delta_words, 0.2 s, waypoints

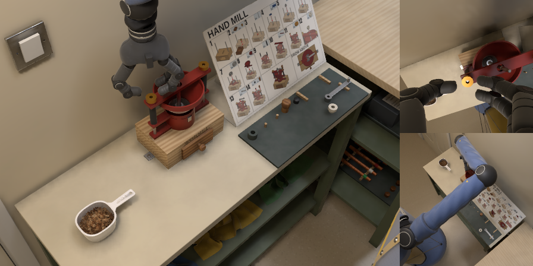R -121 852 822, 0 100 0, 95 0 31, 36, tips 0 -30 158, 15 29 160, -15 29 160. Base. Camera 1095, 0 78 63, 100 0 0

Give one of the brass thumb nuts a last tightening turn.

R left 1 down 1 near 1 tipaway 0 open 1t500500500i500501500m500501500 B500500500
